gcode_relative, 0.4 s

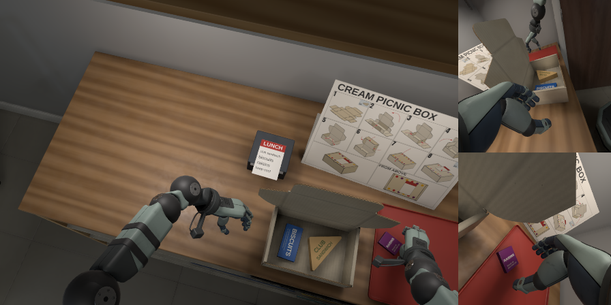R 593 -267 962, -3 -13 -99, 98 -18 -1, 63, tips 13 1 105, 18 78 105, 3 77 105, -11 78 102. L 520 173 998, -37 -21 -91, -50 87 0, 37, tips 13 -15 104, 18 -64 105, 3 -64 105, -10 -64 102. Base. Camera 353 148 1952, 36 9 -93, 25 -97 0

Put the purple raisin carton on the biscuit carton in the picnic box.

T1 G91 G1 X18.9 Y2.5 Z-7.2 A-0.3 B0.0 C-14.2 S64.2
T2 G91 G1 X0.1 Y0.3 Z-0.1 A0.0 B0.0 C0.0 S36.8
